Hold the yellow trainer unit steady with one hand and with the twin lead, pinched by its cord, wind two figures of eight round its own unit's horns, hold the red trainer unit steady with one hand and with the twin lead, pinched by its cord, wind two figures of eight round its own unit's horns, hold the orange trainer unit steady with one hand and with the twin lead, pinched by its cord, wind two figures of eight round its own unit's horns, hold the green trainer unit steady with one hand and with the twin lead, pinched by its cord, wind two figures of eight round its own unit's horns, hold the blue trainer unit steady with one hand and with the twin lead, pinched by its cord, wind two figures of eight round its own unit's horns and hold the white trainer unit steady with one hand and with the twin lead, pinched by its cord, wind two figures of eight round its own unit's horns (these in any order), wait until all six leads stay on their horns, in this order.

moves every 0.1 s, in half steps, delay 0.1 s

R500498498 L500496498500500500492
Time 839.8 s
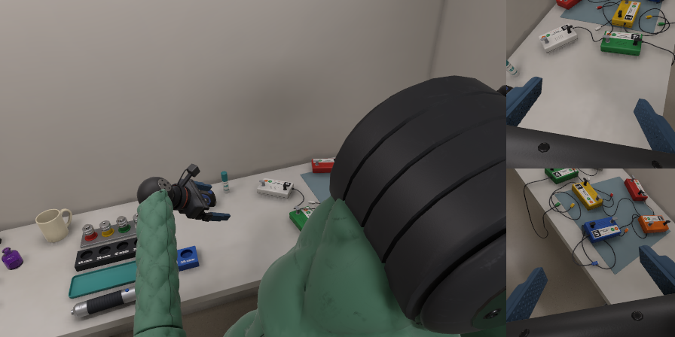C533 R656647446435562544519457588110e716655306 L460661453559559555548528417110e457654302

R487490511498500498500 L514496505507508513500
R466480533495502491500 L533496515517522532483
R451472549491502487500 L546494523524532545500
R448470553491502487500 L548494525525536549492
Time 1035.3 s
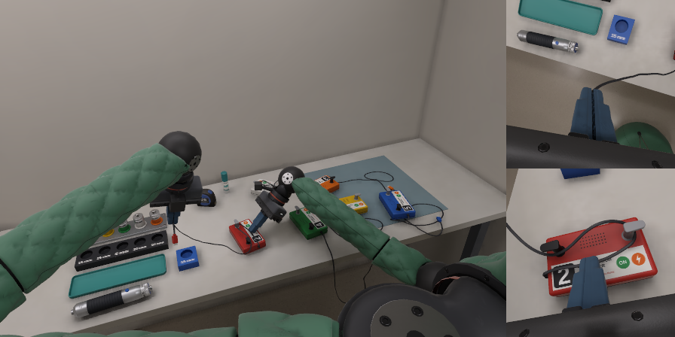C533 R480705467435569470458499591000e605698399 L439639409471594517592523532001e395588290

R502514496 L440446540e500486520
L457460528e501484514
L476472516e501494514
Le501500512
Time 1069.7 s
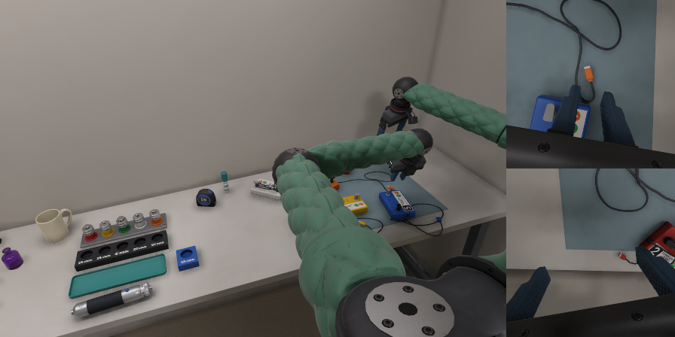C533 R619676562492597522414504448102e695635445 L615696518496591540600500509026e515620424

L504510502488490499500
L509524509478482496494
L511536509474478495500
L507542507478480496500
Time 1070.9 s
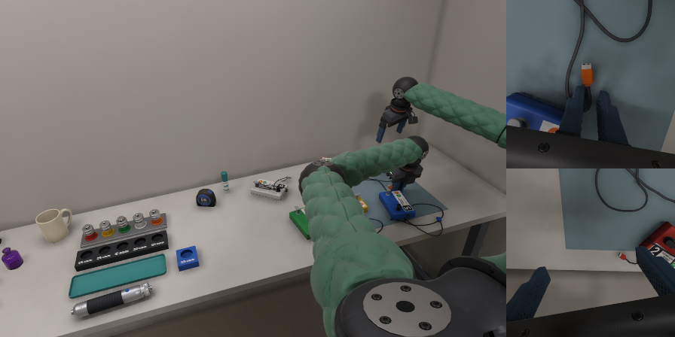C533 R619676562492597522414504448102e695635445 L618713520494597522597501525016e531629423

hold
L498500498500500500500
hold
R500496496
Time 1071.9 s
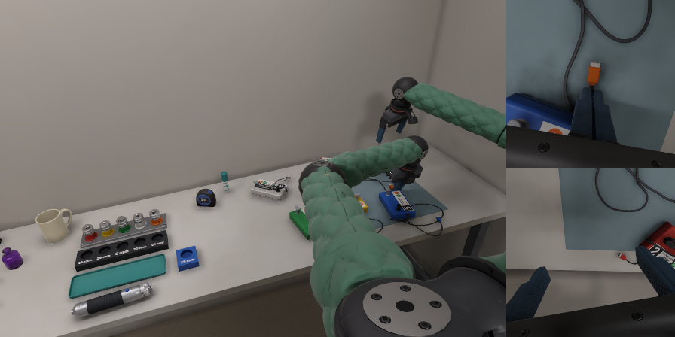C533 R619676562492597522414504448102e695635445 L618713520494598521597500525001e531629423

L498446504
L495416508
L491400507502502500500
L489390507506502499500e493450511
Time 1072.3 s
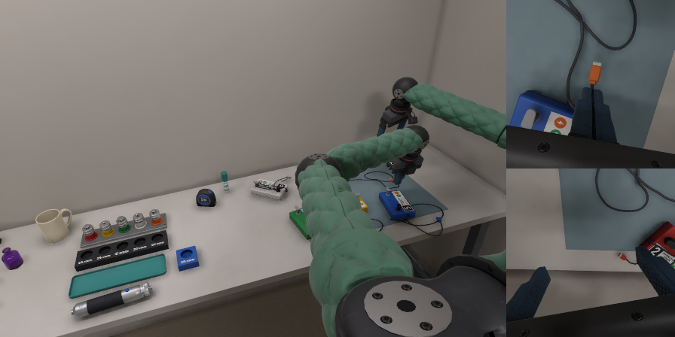C533 R619677562492597522414504448102e695635445 L617701522494597522597500525001e529625424

L486388503508502499500
R498496498 L481386504510504499500
L482384502510506499500
L480384502510504499500e479450504
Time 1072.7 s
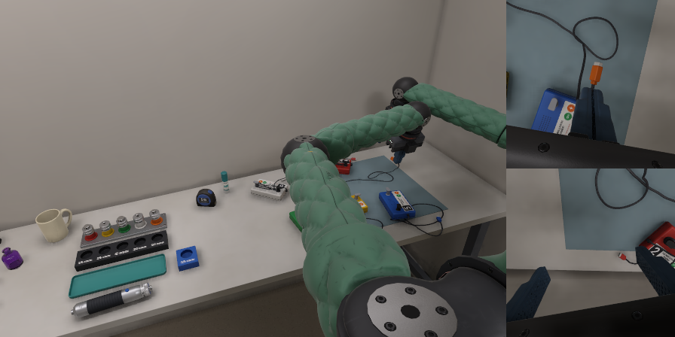C533 R618676562492597522414504448102e695635445 L614678523495596528597498523001e520613426

L480386500512504501500e483446504
L480386502512504501500e486448503
L482388500510504499500e486452501
L476386496510504499500
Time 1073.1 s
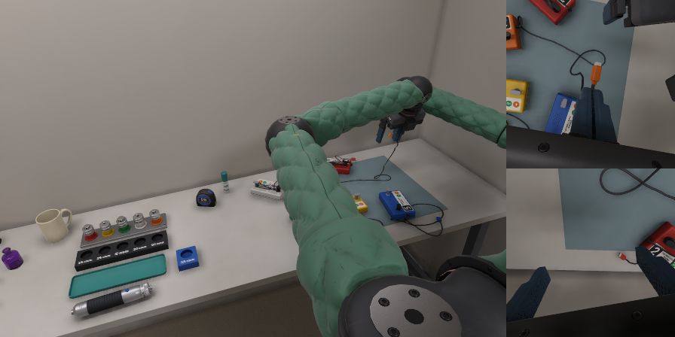C533 R618677562492597522414504448102e695635445 L611658524496594535598497520001e512600427

L471390489508504499500
L466390480506502499500
L463396472506502499500
L461392470
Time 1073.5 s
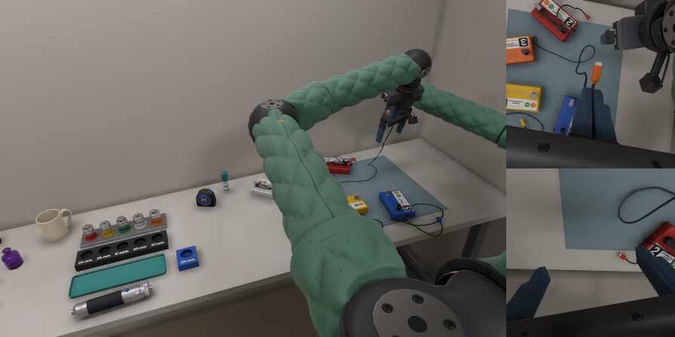C533 R618676562492597522414504448102e695636445 L604632522498591542598494517001e503589425

L461398470502502498500e469456489
L463396470504502498500
L459396468504502498500
L461398468504502498500
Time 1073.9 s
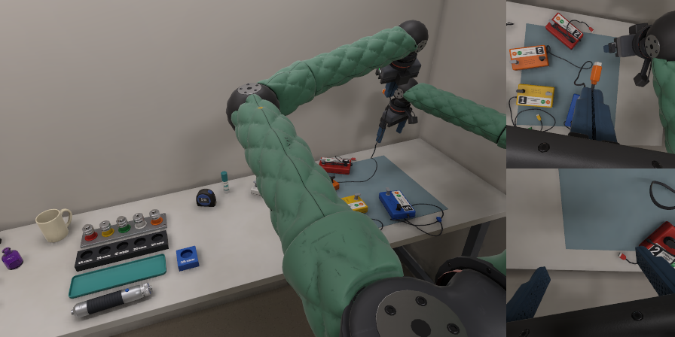C533 R618676562492597522414504448102e695635445 L596611516500589545599493515001e492577422

L461396470504502498500
L465406470
L468414475502502500500
L472426477502502500500e489474491
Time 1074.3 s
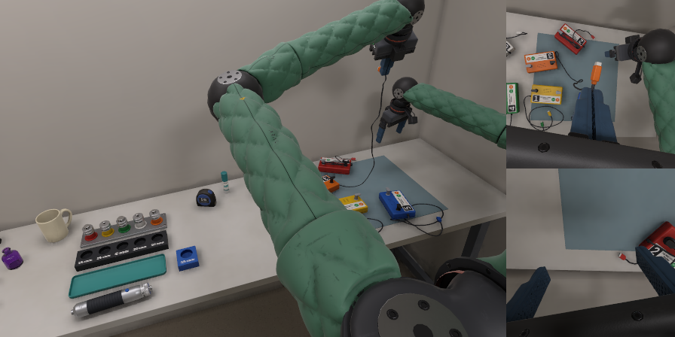C533 R618676562492597522414504448102e695635445 L589593511501588547599492514001e484568418

L476438479502502498500e489476491
L485462486e498490498
L493484493e508506505
hold
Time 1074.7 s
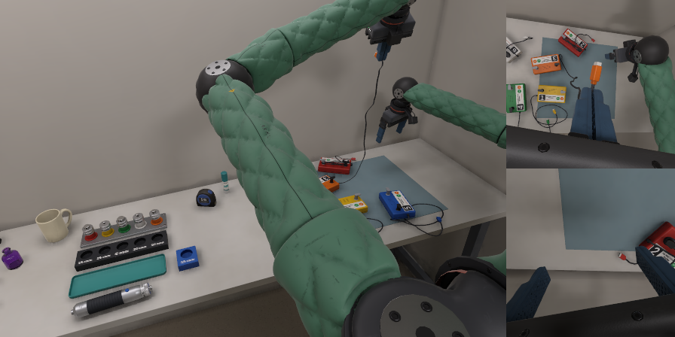C533 R618676562492597522414504448102e695635445 L585581508502588548599491512001e480562415

hold
hold
hold
hold
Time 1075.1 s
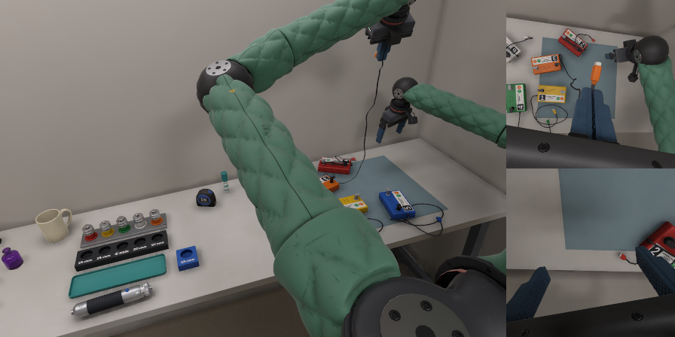C533 R618677562492597522414504448102e695635445 L585581508502588548599491512001e480562415

hold
hold
hold
hold
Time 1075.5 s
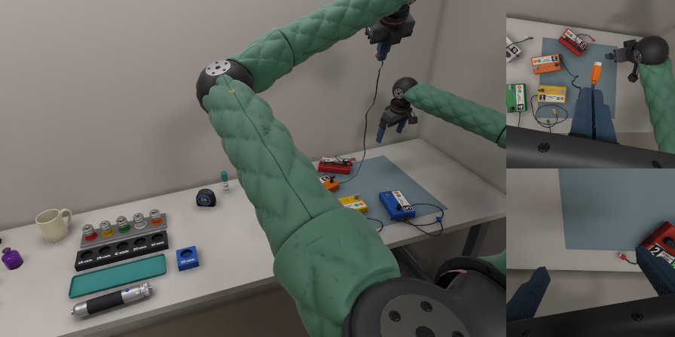C533 R618676562492597522414504448102e695635445 L585581508502588548599491512001e480562415

hold
hold
hold
hold
